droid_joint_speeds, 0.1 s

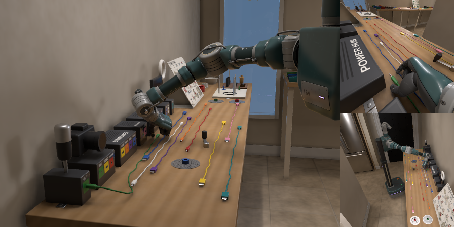R joints 81 58 -118 59 -111 91 3, 454 -620 16, 14 -50 -85, -96 -27 0, 22, tips 15 21 124, 15 73 126, 6 44 74, -10 40 66, -21 40 59. Torso joints 738. Base. Camera 578 882 454, -11 -97 -23, -99 12 -2

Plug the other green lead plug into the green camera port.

[0.01, -0.03, 0.02, -0.04, 0.02, 0.01, -0.01, 0.85, 0.000, 0.000, 0.000, 0.000, 0.000, 0.000, 0.000, 0.000, 0.000, 0.000, 0.000, 0.000, 0.000, 0.000, 0.000, 0.000, 0.000, 0.000, 0.00]
